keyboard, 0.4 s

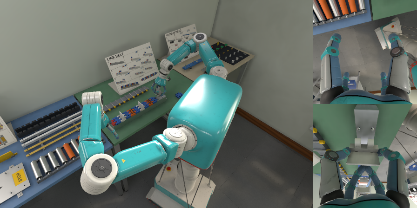R 16 840 973, -31 92 -26, 0 -27 -96, 39, tips 0 -46 123, 40 0 123, 0 6 114, -5 0 114. L -237 700 513, 0 100 0, 28 0 96, 126, tips 0 73 123, 73 0 123, 0 -73 123, -73 0 123. Base. Camera 951, 2 70 72, 100 -2 0

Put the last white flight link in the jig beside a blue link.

R> f9 x15 index 0 -2 0
